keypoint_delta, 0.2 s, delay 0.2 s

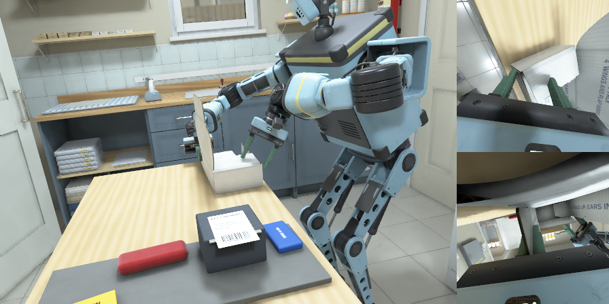R -127 369 1110, 20 24 -95, 98 -1 20, 3. L 52 338 945, -50 86 -11, -84 -45 30, 65. Base. Camera 1220, -3 31 95, 100 9 0

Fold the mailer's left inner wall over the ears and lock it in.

R501501499504499500495499498 L478513494537532513535504505
